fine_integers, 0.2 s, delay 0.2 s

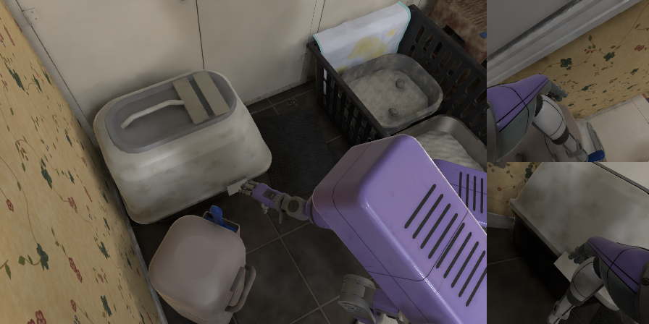R 560 -373 216, 34 -13 -93, 88 -30 36, 96, tips 15 -12 123, 21 106 124, 4 106 125, -13 107 122. L 467 114 579, 52 -85 9, -85 -51 12, 96, tips 15 12 123, 21 -106 124, 4 -106 125, -13 -107 122. Camera 429 182 1493, 15 -48 -87, -95 -31 1
55998,-37284,21627,22947,16354,2984,9600,1521,-1241,12293,2106,10591,12414,399,10641,12529,-1251,10679,12159,46712,11415,57870,15368,-7435,15667,9600,1503,1196,12309,2111,-10564,12424,395,-10617,12530,-1256,-10692,12153

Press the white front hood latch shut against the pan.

56149,-37301,18096,22959,16320,3123,9600,1534,-1249,12319,2112,10562,12425,393,10631,12533,-1256,10666,12164,46715,11430,54201,15356,-7438,15683,9600,1502,1195,12310,2112,-10563,12425,395,-10616,12531,-1257,-10692,12153
